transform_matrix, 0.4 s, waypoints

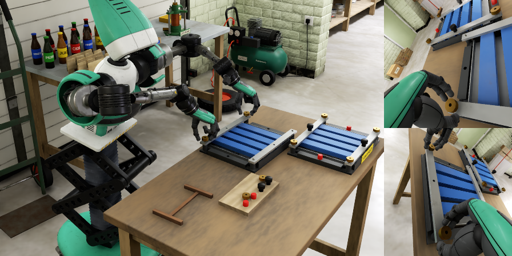R 437 39 65, 0 -1 -100, 73 68 -1, 30, tips 15 24 124, 24 69 125, 6 69 125, -10 40 66, -21 39 60. L 501 317 66, 0 0 -100, -92 -38 0, 31, tips 15 -24 125, 24 -69 125, 6 -70 125, -10 -40 66, -21 -39 60. Base. Camera 1132 -1456 940, -40 80 -45, 90 44 0
right matrix: -0.680 0.734 -0.003 0.437 0.734 0.679 -0.012 0.039 -0.007 -0.011 -1.000 0.065; gripper: 0.030; thumb: 0.015 0.024 0.124; index: 0.024 0.069 0.125; middle: 0.006 0.069 0.125; ring: -0.010 0.040 0.066; little: -0.021 0.039 0.060
left matrix: 0.382 -0.924 0.002 0.501 -0.924 -0.382 -0.001 0.317 0.002 -0.002 -1.000 0.066; gripper: 0.031; thumb: 0.015 -0.024 0.125; index: 0.024 -0.069 0.125; middle: 0.006 -0.070 0.125; ring: -0.010 -0.040 0.066; little: -0.021 -0.039 0.060
base: 0.000 0.000 0.000

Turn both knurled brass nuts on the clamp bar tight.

right matrix: -0.983 0.184 -0.006 0.440 0.184 0.983 -0.001 0.040 0.005 -0.002 -1.000 0.065; thumb: 0.015 0.025 0.124
left matrix: 0.861 -0.508 -0.003 0.501 -0.508 -0.861 0.000 0.318 -0.002 0.002 -1.000 0.066; gripper: 0.030; middle: 0.006 -0.069 0.125; little: -0.021 -0.039 0.059
